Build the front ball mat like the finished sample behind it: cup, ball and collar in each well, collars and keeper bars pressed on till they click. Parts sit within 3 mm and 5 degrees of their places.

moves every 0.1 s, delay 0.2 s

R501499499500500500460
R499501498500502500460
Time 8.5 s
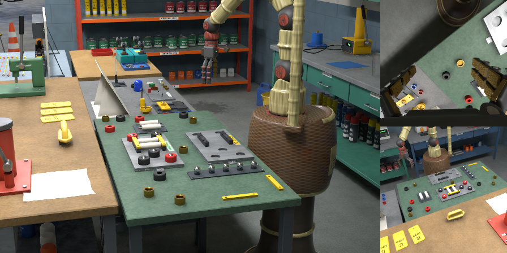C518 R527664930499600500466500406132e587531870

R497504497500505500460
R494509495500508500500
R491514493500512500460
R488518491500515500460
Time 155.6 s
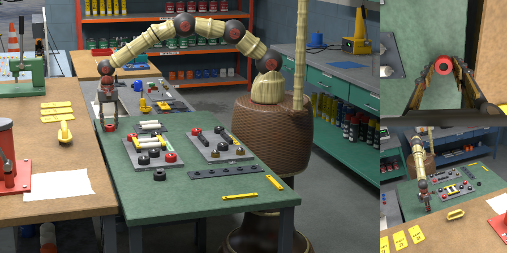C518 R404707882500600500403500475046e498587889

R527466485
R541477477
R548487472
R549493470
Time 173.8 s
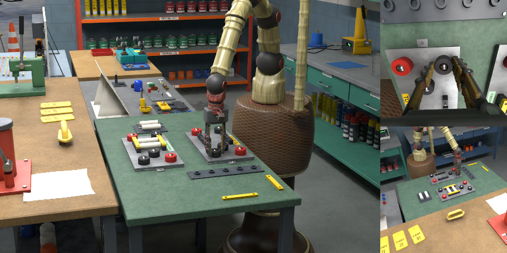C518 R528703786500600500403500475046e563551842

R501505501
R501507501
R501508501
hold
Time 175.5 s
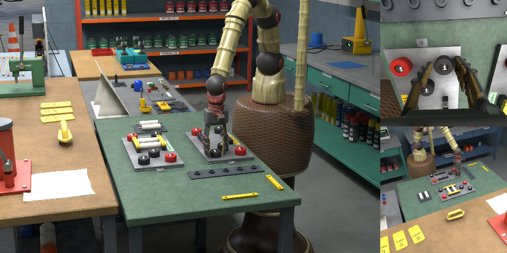C518 R529704787500600500403500475058e563552842

R500480502500499500480
R494472509500495500500
R488472518500490500500
R479477529500485500500
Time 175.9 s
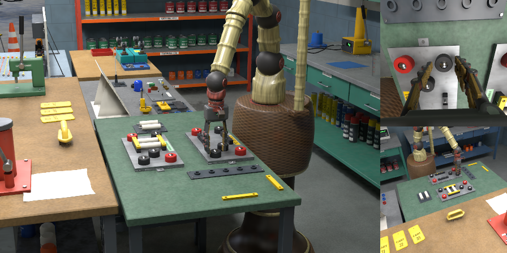C518 R528699787500600500404500474058e564550844

R472487539500482500500
R468494543500481500500
R468497544501481500500
R468498543501481500500
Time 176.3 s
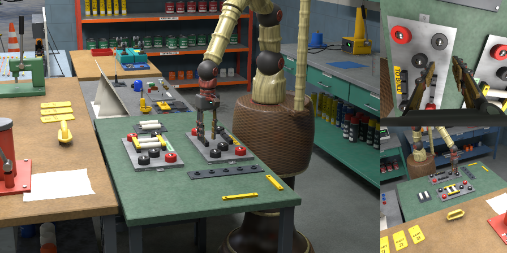C518 R518691800500600499412500452041e563544854

R469499543501480500500
R468499544500480501500
R468499544500480501500
R468499544501481501500
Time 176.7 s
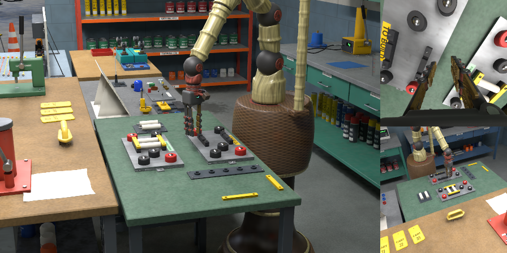C518 R504691818501600499429500429038e558543862

R468499544501481501500
R468499544501480501500
R468499544501480500500
R468499544501481500500
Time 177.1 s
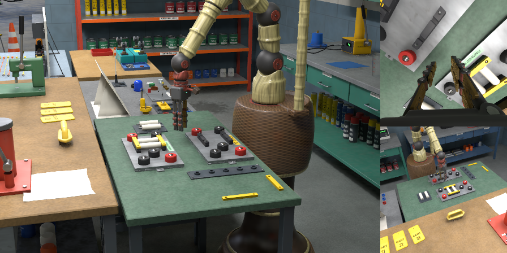C518 R492691834500600499449499414038e552543870

R467499543501481501500
R467498543501480501500
R468498544500480501500
R468499544500481501500
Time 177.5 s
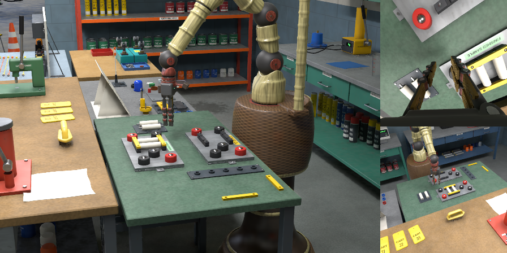C518 R476691854500600499479499402038e545545877

R467500544501481501500
R467500543501481501500
R469502541501481500500
R476506533501485500500
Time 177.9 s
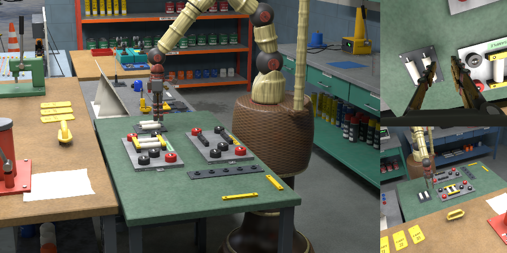C518 R464691870500600499503499400038e537548885

R484510523501489501500
R492510511
R498508504501498501500
hold
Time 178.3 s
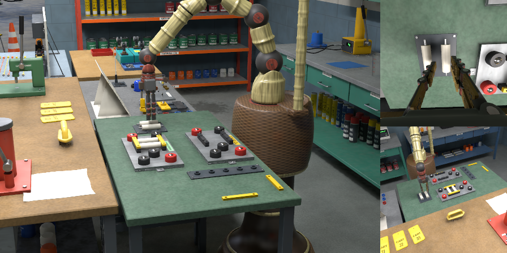C518 R453694884501600499526499403038e530553891

R501500499
R501499499
hold
hold
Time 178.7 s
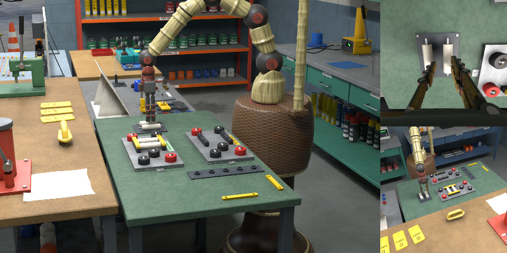C518 R452697885500600500528500404038e528554891

hold
hold
R502499499
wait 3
R504500496500501500500
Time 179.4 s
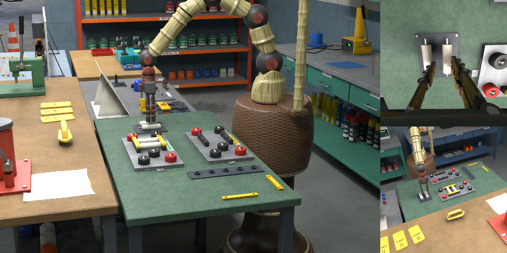C518 R452697885500600500527500404038e528554891

R506504492500503500500
R506511493
R503516497
R501516500
R500513501499500500496
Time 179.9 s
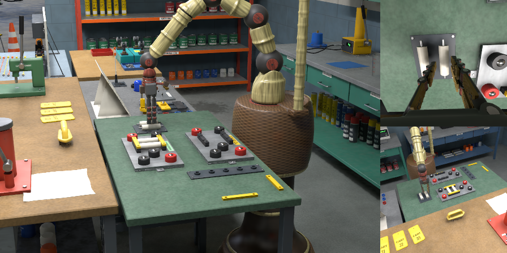C518 R454699883500600500525500403038e528555889

R501509501
R502505500
R501502500
hold
